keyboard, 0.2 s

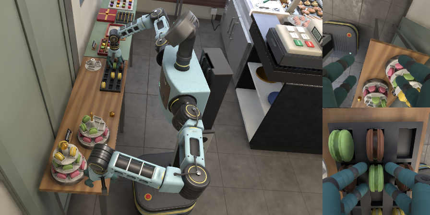R -181 1169 1457, 0 100 0, 100 0 -2, 25, tips 19 -20 131, 19 21 131, -19 21 131, -19 -20 132. L -120 961 511, -6 98 20, -96 0 -28, 63, tips 19 40 131, 19 -40 131, -19 -40 131, -19 40 131. Base. Camera 1203, 8 73 68, 99 -11 0

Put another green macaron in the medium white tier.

R> x2 thumb 0 3 0 index 0 -2 0 middle 0 -3 0 ring 0 3 0
